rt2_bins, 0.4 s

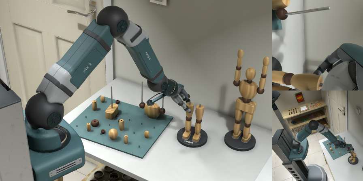R 688 22 156, 43 -46 -78, 73 69 0, 21, tips 15 21 124, 15 69 126, 7 45 63. Camera -395 -1052 1194, 51 67 -54, 80 -60 0

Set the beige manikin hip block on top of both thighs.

0 126 131 152 131 128 126 182 128 126 128 128 133 128 128 126 136
